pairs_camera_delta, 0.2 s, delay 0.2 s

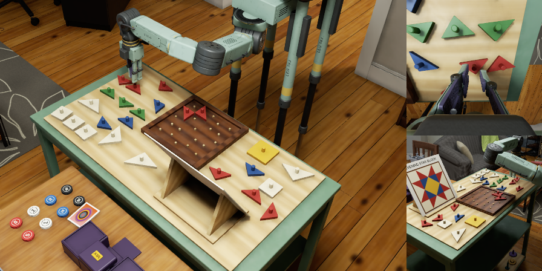R -273 -238 1881, -3 72 69, -71 -50 49, 24. Base. Camera 2038, 3 -72 -69

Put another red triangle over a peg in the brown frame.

position x=-1 y=+26 z=+24 rotation rx=+0.0 ry=+0.0 rz=+0.1 | base forward=+0 left=+0 turn_left=+0.0
